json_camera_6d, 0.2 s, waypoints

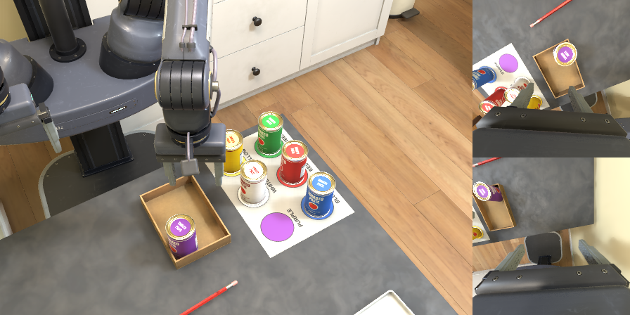R -348 -2 813, 1 62 79, -91 33 -25, 110. L -72 35 901, 1 61 79, -100 0 2, 70. Camera 874, -1 -62 -79
{"right": {"position": [-0.348, -0.002, 0.813], "rotation": [0.408, 0.716, -0.566, -0.913, 0.327, -0.245], "gripper": 0.110}, "left": {"position": [-0.072, 0.035, 0.901], "rotation": [-0.012, 0.789, -0.615, -1.000, -0.004, 0.015], "gripper": 0.070}}

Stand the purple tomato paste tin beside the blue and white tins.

{"right": {"position": [-0.348, -0.002, 0.813], "rotation": [0.408, 0.716, -0.566, -0.913, 0.327, -0.245], "gripper": 0.110}, "left": {"position": [-0.090, 0.075, 0.879], "rotation": [-0.013, 0.786, -0.619, -1.000, -0.003, 0.016], "gripper": 0.070}}
